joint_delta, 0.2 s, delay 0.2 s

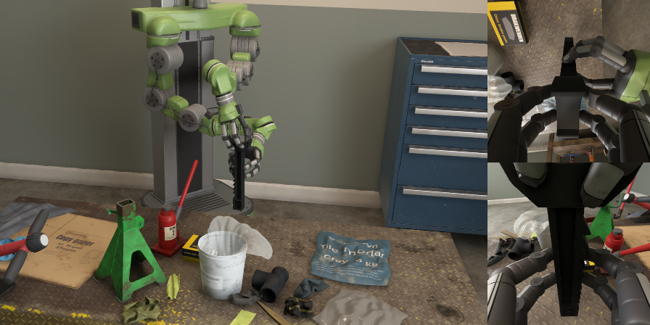R joints -29 -12 69 42 73 112 -45, 578 -195 245, 47 -81 -34, -86 -50 1, 26, tips 19 -22 145, 18 21 146, -18 22 146, -18 -22 146. L joints -46 64 21 28 31 -138 32, 581 -201 345, 29 19 -94, -51 86 2, 23, tips 18 19 146, 18 -20 146, -18 -20 146, -18 19 146. Torso joints 385. Camera 1984 -1276 1008, -73 57 -38, 61 79 2

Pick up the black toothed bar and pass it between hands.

R499500501500499502498506t500497500i500503501m500503500r500497500 L500499504500503496503485t500474487i500538478m500538479r500463479
